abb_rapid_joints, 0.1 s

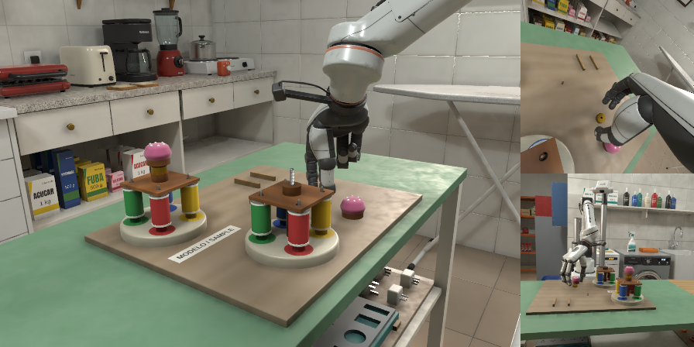R joints -2 -2 127 -60 49 74, 544 -79 50, 0 0 -100, 61 -79 0, 60, tips 21 26 177, 34 109 178, 8 106 178, -14 57 94, -30 55 84. Torso joints 370. Camera 157 641 339, 57 -76 -30, -81 -59 -2
MoveAbsJ [-1.9,-1.9,127.0,-59.8,48.5,74.3], vmax, fine, tool0;
g_MoveTo 60.2;
Set_thumb [21.1,25.8,176.7];
Set_index [33.6,108.8,178.2];
Set_middle [8.5,105.9,178.0];
Set_ring [-13.8,57.2,93.7];
Set_little [-30.2,55.2,84.3];
Set_torso [370.3];

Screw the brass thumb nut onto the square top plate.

MoveAbsJ [-2.0,-1.7,127.2,-60.3,48.0,75.3], vmax, fine, tool0;
g_MoveTo 43.8;
Set_thumb [21.1,34.8,176.7];
Set_index [33.6,96.8,178.2];
Set_middle [8.4,100.9,178.0];
Set_ring [-13.8,57.2,93.6];
Set_little [-30.3,55.3,83.5];
